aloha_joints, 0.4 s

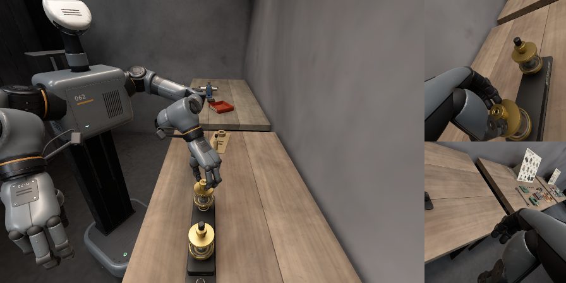R joints 85 104 -78 113 -103 68 -121, 531 -346 200, 0 0 -100, 90 -43 0, 62, tips 17 7 124, 27 86 125, 6 86 125, -13 40 67. L joints 67 36 -58 100 44 -80 60, 635 -13 144, 0 0 -100, -98 20 0, 26, tips 17 -25 123, 25 -68 124, 6 -69 125, -13 -41 59. Torso joints 636. Base. Camera 890 -379 564, -45 72 -52, 84 54 2
[1.165, 0.630, -1.021, 1.739, 0.765, -1.399, 1.055, 0.28, 0.017, -0.025, 0.123, 0.025, -0.068, 0.124, 0.006, -0.069, 0.125, -0.013, -0.041, 0.059, 1.477, 1.813, -1.355, 1.965, -1.801, 1.180, -2.116, 0.65, 0.017, 0.007, 0.124, 0.027, 0.086, 0.125, 0.006, 0.086, 0.125, -0.013, 0.040, 0.067, 0.636, 0.000, 0.000, 0.000]

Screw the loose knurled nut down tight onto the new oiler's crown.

[1.236, 0.460, -1.065, 1.602, 0.647, -1.764, 1.584, 0.28, 0.016, -0.025, 0.123, 0.025, -0.070, 0.124, 0.006, -0.068, 0.124, -0.013, -0.041, 0.066, 1.480, 1.812, -1.353, 1.966, -1.800, 1.184, -2.116, 0.65, 0.017, 0.007, 0.124, 0.027, 0.086, 0.125, 0.006, 0.086, 0.125, -0.013, 0.040, 0.066, 0.634, 0.000, 0.000, 0.000]
